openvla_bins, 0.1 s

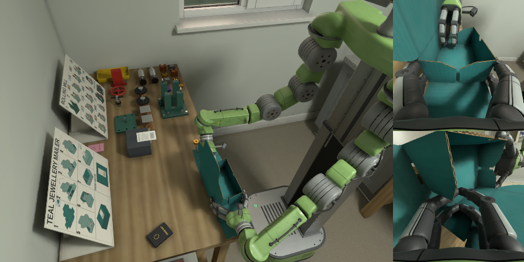R 62 197 1203, 11 99 -9, 13 -10 -99, 0, tips 18 -5 147, 18 6 147, -18 6 145, -18 -5 147. L 132 284 1114, -26 -48 84, 96 -17 20, 124, tips 19 68 148, 18 -71 147, -18 -71 146, -18 69 148. Base. Camera 1893, 4 -69 -72

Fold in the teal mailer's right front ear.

128 128 128 128 128 128 0 128 131 125 128 125 124 128 124 124 128 132 124 128 128 128 128 128 128 220 128 128 128 128 128 128 128 128 128 128 129 128 128 128 128
